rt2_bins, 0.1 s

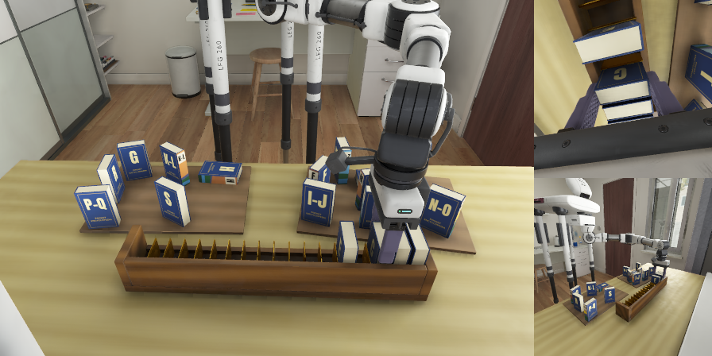R 866 -29 839, 0 -1 -100, -95 32 0, 60. Base. Camera 1212 -307 1259, -78 21 -59, 27 96 -2

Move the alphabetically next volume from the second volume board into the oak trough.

0 128 128 128 128 128 128 79 128 128 128
